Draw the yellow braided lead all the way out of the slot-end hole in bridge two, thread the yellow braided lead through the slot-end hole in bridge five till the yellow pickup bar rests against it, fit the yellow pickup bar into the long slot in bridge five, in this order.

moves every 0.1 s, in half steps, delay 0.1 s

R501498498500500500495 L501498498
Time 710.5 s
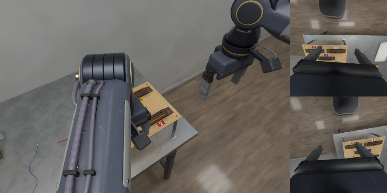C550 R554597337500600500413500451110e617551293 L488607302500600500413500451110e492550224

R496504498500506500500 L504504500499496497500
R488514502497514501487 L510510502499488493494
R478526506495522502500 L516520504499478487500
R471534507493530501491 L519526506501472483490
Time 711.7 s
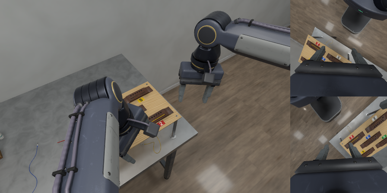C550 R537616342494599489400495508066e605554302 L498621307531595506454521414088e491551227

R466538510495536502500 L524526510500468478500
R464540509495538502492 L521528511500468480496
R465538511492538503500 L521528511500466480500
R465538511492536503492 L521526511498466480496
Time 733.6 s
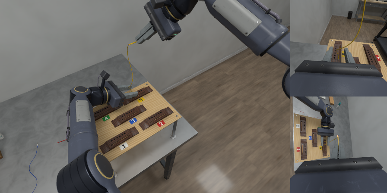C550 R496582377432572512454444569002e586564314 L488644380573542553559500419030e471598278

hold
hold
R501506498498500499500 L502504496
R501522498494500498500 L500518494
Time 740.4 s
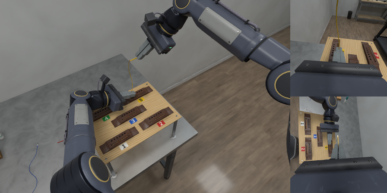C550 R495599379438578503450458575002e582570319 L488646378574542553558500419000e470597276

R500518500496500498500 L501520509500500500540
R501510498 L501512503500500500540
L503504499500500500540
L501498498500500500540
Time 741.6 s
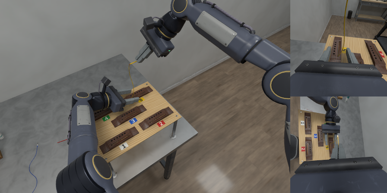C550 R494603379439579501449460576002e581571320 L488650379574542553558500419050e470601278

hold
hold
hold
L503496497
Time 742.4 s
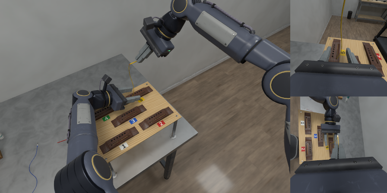C550 R494603379439579501449460576002e581571320 L490646379574542553558500419050e470598277

L513474495
hold
hold
L501498498500500500460
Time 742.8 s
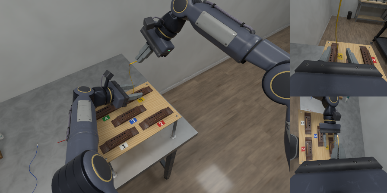C550 R494603379439579501449460576002e581571320 L492642378574542553558500419050e472594275

L501498498500500500460
L501498498502500501460
hold
L501498498500500500460
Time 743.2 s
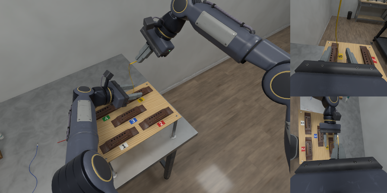C550 R494603379439579501449460576002e581571320 L492642378574542553558500419040e471594276

L501498498500500500467
hold
hold
hold
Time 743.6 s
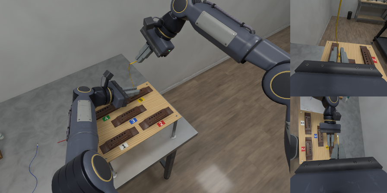C550 R494603379439579501449460576002e581571320 L492642378574542553558500419006e471594276

hold
R503502499 L502500496
R501512498496500498500 L498510499
R500524500495500496500 L491520501
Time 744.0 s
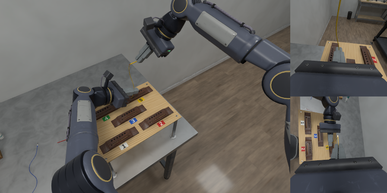C550 R494603379439579501449460576002e581571320 L492642378574542553558500419000e471594275

R497528501495500496500 L488526502
R499528502497500497500 L488528502
R500524500 L491526501
R501520498499500497500 L492524499500500500540
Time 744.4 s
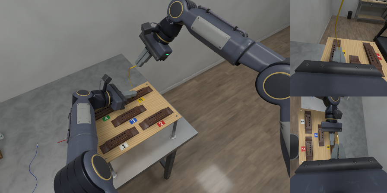C550 R494609380441581498448464577002e580574322 L489648379574542553558500419000e470598277

R501510498 L494512498500500500540
L498504499500500500540
L501498498500498500540
L503498497499500502527
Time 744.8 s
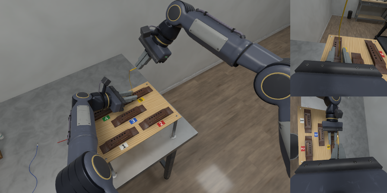C550 R494611380442581498448465578002e579574322 L488650379574542553558500419030e470601278

hold
L501498498500500500500
hold
hold
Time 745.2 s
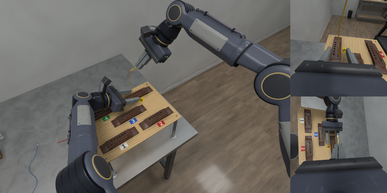C550 R494611380442581498448465578002e579574322 L488650379574542553558500419050e470601278

hold
hold
hold
hold
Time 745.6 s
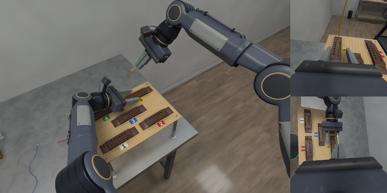C550 R494611380442581498448465578002e579574322 L488650379574542553559500419050e470601278

R501516498502500494500 L485496485
R498532499503502488500 L466492473
R494540498504502486500 L452486465
R496540498503500488500 L451480462
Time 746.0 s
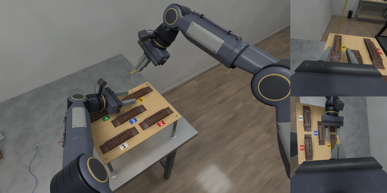C550 R493615380446584499446467577002e578575322 L483649376573542553559500419050e468600276

R498538499500500489500 L454472464
R500540500498500490500 L459466468
R500542500496502490500 L464464472
R501540503495502491500 L474468478
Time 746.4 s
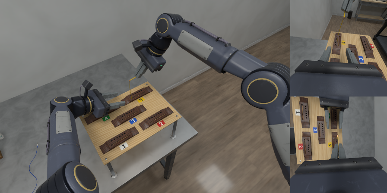C550 R492624380453588499444471577002e573578323 L473644369573542553559500419050e464597271

R499540502495502491500 L485478485
R500540500495502491500
R500538500497502492500
R502540501495500491500
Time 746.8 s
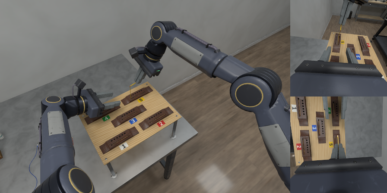C550 R492633381459591496443478579002e569583325 L470640367573542553559500419050e463595268

R502540501495500491500
R502540501495502491500
R503538499496502494500 L503498499
R503538499496502494500
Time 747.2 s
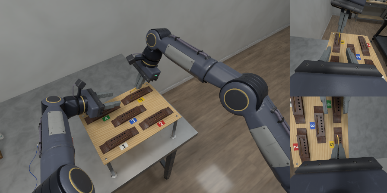C550 R491641382465593493443484581002e565590327 L470640367574542553559500419050e463595268

R503536497496502494500
R503530499495502496500
R503522499
R503516499498500499500
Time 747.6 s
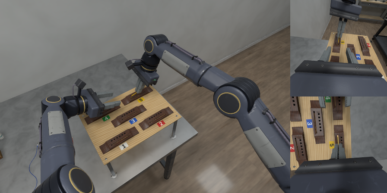C550 R492648382468594491443489582002e563595328 L470640367574542553559500419050e463595268

R503508497
hold
R503498497500500500500
hold
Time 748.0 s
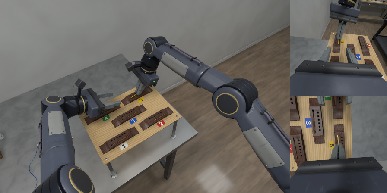C550 R492650382468594490443489582002e562596328 L470640367574542553559500419050e463595268

hold
hold
hold
hold
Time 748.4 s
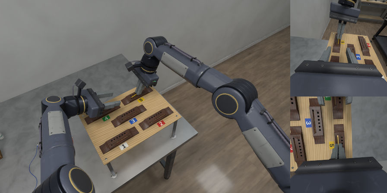C550 R492650382468594490443490582002e562596329 L470640367574542553559500419050e463595268

hold
L503498499
hold
hold
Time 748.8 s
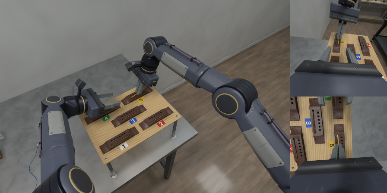C550 R492650382468594490443490582002e562596329 L470640367574542553559500419050e463595268

hold
hold
hold
hold
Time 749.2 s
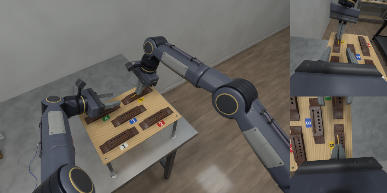C550 R492650382468594490443490582002e562596329 L471640367574542553559500419050e463595268

hold
hold
hold
hold
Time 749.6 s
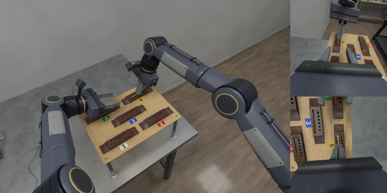C550 R492650382468594490443490582002e562596329 L471640367574542553559500419050e463595268

hold
hold
R504500495
R504502495498500499500
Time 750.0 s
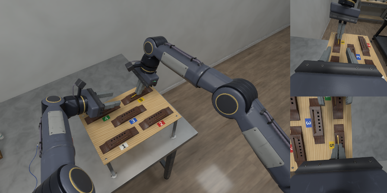C550 R492650382468594490443490582002e562596329 L471640367574542553559500419050e463595268

R503502497
R503504497
R503504497
R503504497
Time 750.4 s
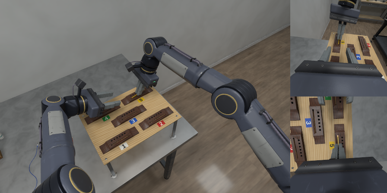C550 R492651382469594489443491582002e562597329 L470640367574542553559500419050e463595268

R503506497
R503506497
R503506497
hold
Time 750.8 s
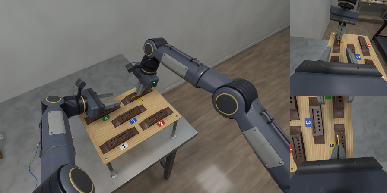C550 R492652382468594489443490582002e562597329 L471640367574542553559500419050e463595269

R503502497
hold
R503500497
R503496497503500497500
R503492497507500494500
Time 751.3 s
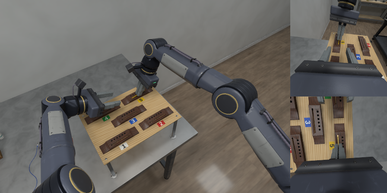C550 R492652382468594489443490582002e562597329 L471640367574542553559500419050e463595269

R503492497507500494500
R503492497507500494500
hold
hold
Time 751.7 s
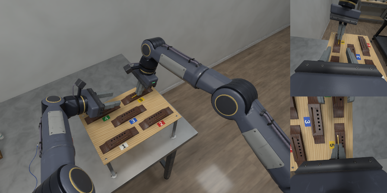C550 R492651382472596494443489581002e561595327 L471640367574542553559500419050e463595268

hold
R503500499
hold
hold
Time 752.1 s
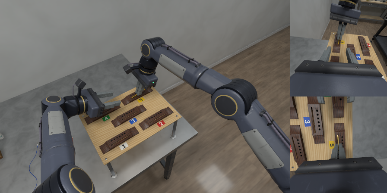C550 R492651382473596494443489581002e561595327 L471640367574542553559500419050e463595268

R503500499
hold
hold
hold
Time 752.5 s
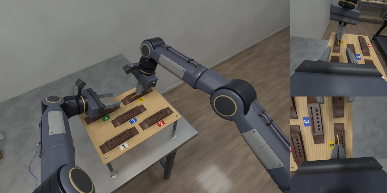C550 R492651382473596494443489581002e561596327 L471640367574542553559500419050e463595268

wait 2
R503500497
R503502497
R503502497
R503502497
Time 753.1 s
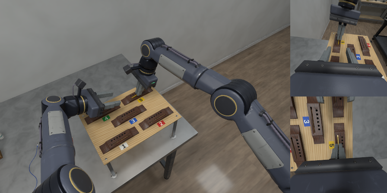C550 R492651382472596494443489581002e561596327 L471640367574542553559500419050e463595268

R503502497
R503502497
R503502497
hold
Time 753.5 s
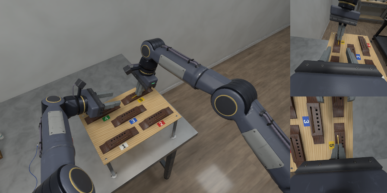C550 R492652382472596494443489581002e561596327 L471640367574542553559500419050e463595268

hold
hold
hold
R503500499
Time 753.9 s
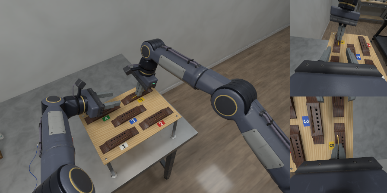C550 R492652382472596494443489581002e561596327 L470640367574542553559500419050e463595269

hold
hold
hold
R505500498500500500512
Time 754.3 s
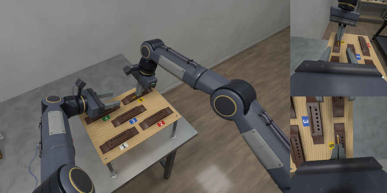C550 R491653382472596494443489581002e561596327 L471640367574542553559500419050e463595268

hold
hold
hold
hold
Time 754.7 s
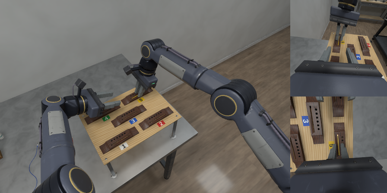C550 R492652382472596494443489581014e561596327 L471640367574542553559500419050e463595268

hold
R504492495500500500504
R507480494
R511464494502500501509 Le506502507
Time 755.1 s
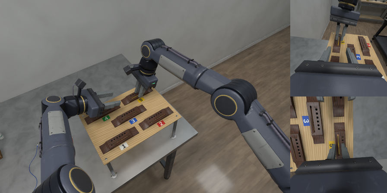C550 R492652382473596493443489581018e561596327 L471640367574542553559500419050e463595269

R519456495
R529448497500500500512
R538444498
R535446499500500500505 L503500499
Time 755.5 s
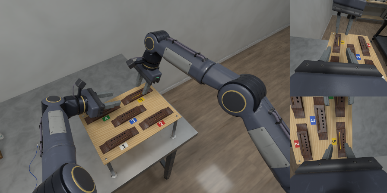C550 R496643382472596494443489581039e564590326 L471640367574542553558500419050e464595269

R529458497
R519474497
R510488498
hold
